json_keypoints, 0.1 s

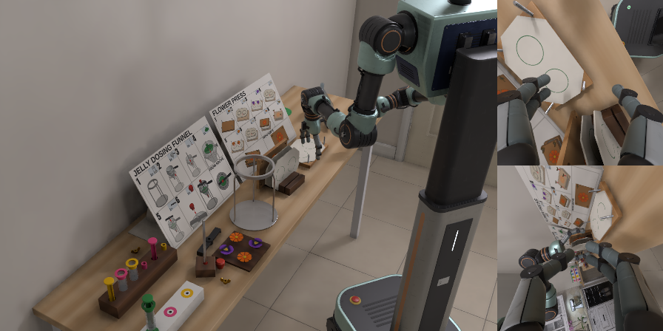R 484 17 148, 4 97 -25, -12 -24 -96, 16, tips 0 -17 146, 12 16 146, -12 16 147. L 418 242 86, 8 -10 -99, -100 1 -9, 93, tips 0 58 146, 12 -52 146, -12 -53 147. Base. Camera -1203 1132 1229, 77 -30 -56, -35 -93 1
{"right": {"points": [480.2, -99.6, 177.7, 486.6, 20.9, 165.1, 482.3, 12.2, 130.8], "thumb": [0.0, -16.8, 145.6], "index": [11.5, 16.1, 146.3], "middle": [-11.5, 16.0, 146.8]}, "left": {"points": [408.1, 253.8, 204.9, 361.7, 242.7, 81.0, 474.7, 241.9, 90.7], "thumb": [0.0, 57.9, 145.7], "index": [11.5, -51.8, 146.5], "middle": [-11.5, -53.5, 147.0]}, "base": [0.0, 0.0, 0.000]}

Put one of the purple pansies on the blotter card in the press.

{"right": {"points": [480.7, -99.8, 177.3, 487.1, 20.7, 165.1, 482.7, 12.0, 130.3], "thumb": [0.0, -16.9, 145.6], "index": [11.5, 15.9, 146.3], "middle": [-11.5, 16.1, 146.7]}, "left": {"points": [352.7, 275.5, 205.4, 321.6, 277.2, 79.7, 411.9, 245.2, 94.3], "thumb": [0.0, 50.9, 145.7], "index": [11.5, -39.7, 140.5], "middle": [-11.5, -42.5, 145.0]}, "base": [0.1, -0.1, 0.000]}
